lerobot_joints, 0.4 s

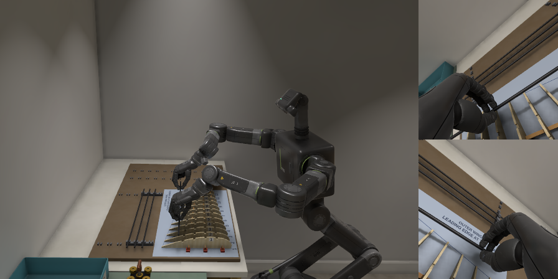R joints 100 28 -89 101 -131 85 -96, 589 -76 82, 11 0 -99, 98 -16 11, 1, tips 15 39 124, 24 55 125, 6 55 126, -10 43 56, -22 42 51. L joints 102 47 -90 95 61 -60 46, 632 209 89, 12 0 -99, -98 16 -11, 1, tips 15 -38 124, 24 -55 125, 6 -55 125, -10 -42 56, -22 -41 51. Torso joints 194. Base. Camera 805 1477 820, -21 -93 -31, -98 20 4
{"right_j1.pos": 100.1, "right_j2.pos": 27.7, "right_j3.pos": -88.6, "right_j4.pos": 100.5, "right_j5.pos": -131.1, "right_j6.pos": 85.0, "right_j7.pos": -96.4, "right_grip.pos": 1, "right_thumb_x.pos": 14.7, "right_thumb_y.pos": 39.2, "right_thumb_z.pos": 124.5, "right_index_x.pos": 24.1, "right_index_y.pos": 55.2, "right_index_z.pos": 125.1, "right_middle_x.pos": 6.2, "right_middle_y.pos": 55.3, "right_middle_z.pos": 125.5, "right_ring_x.pos": -10.1, "right_ring_y.pos": 42.6, "right_ring_z.pos": 55.9, "right_little_x.pos": -21.9, "right_little_y.pos": 41.9, "right_little_z.pos": 50.6, "left_j1.pos": 101.7, "left_j2.pos": 47.1, "left_j3.pos": -89.9, "left_j4.pos": 95.0, "left_j5.pos": 61.5, "left_j6.pos": -60.1, "left_j7.pos": 46.1, "left_grip.pos": 1, "left_thumb_x.pos": 15.1, "left_thumb_y.pos": -38.5, "left_thumb_z.pos": 124.2, "left_index_x.pos": 23.6, "left_index_y.pos": -54.7, "left_index_z.pos": 125.4, "left_middle_x.pos": 5.8, "left_middle_y.pos": -54.8, "left_middle_z.pos": 125.2, "left_ring_x.pos": -10.2, "left_ring_y.pos": -42.5, "left_ring_z.pos": 55.8, "left_little_x.pos": -21.9, "left_little_y.pos": -41.5, "left_little_z.pos": 51.2, "t1.pos": 193.8, "forward.pos": 0.0, "left.pos": 0.0, "turn_left.pos": 0.0}

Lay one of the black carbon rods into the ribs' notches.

{"right_j1.pos": 99.4, "right_j2.pos": 29.6, "right_j3.pos": -85.6, "right_j4.pos": 115.8, "right_j5.pos": -121.7, "right_j6.pos": 93.9, "right_j7.pos": -87.5, "right_grip.pos": 0, "right_thumb_x.pos": 15.8, "right_thumb_y.pos": 52.3, "right_thumb_z.pos": 119.9, "right_index_x.pos": 22.8, "right_index_y.pos": 49.5, "right_index_z.pos": 123.1, "right_middle_x.pos": 5.7, "right_middle_y.pos": 48.5, "right_middle_z.pos": 122.5, "right_ring_x.pos": -10.6, "right_ring_y.pos": 42.1, "right_ring_z.pos": 56.6, "right_little_x.pos": -21.5, "right_little_y.pos": 41.9, "right_little_z.pos": 50.5, "left_j1.pos": 105.5, "left_j2.pos": 56.9, "left_j3.pos": -90.7, "left_j4.pos": 113.5, "left_j5.pos": 67.6, "left_j6.pos": -73.0, "left_j7.pos": 51.4, "left_grip.pos": 0, "left_thumb_x.pos": 16.1, "left_thumb_y.pos": -49.6, "left_thumb_z.pos": 120.3, "left_index_x.pos": 22.3, "left_index_y.pos": -48.6, "left_index_z.pos": 123.1, "left_middle_x.pos": 5.6, "left_middle_y.pos": -50.4, "left_middle_z.pos": 122.4, "left_ring_x.pos": -10.7, "left_ring_y.pos": -42.1, "left_ring_z.pos": 56.1, "left_little_x.pos": -21.2, "left_little_y.pos": -40.6, "left_little_z.pos": 52.0, "t1.pos": 194.4, "forward.pos": 0.0, "left.pos": 0.0, "turn_left.pos": 0.0}
